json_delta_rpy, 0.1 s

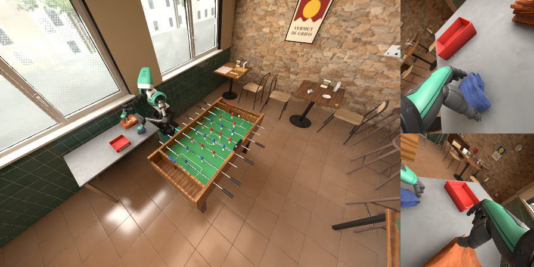R 529 -34 154, 17 13 -98, 75 63 21, 41, tips 15 8 125, 15 85 126, 6 44 75, -10 40 66, -21 39 59. L 434 171 23, 0 -1 -100, -100 -7 0, 96, tips 15 12 123, 21 -104 125, 4 -106 125, -12 -107 122, -28 -103 103. Base. Camera 635 1816 1436, -41 -53 -74, -74 67 -6

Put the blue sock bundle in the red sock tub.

{}
